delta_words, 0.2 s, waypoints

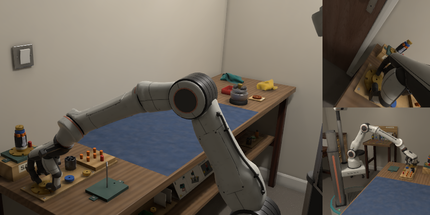R -374 691 1135, -2 100 2, -82 -2 57, 14, tips 24 41 154, 26 91 156, 9 62 90, -14 59 81, -31 59 73. Base. Camera 703, 1 33 95, 100 -3 0

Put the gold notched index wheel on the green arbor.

R up 11 tipaway 0 close 14t502519492i503481491m500501500r499502499l500500499 B500500500
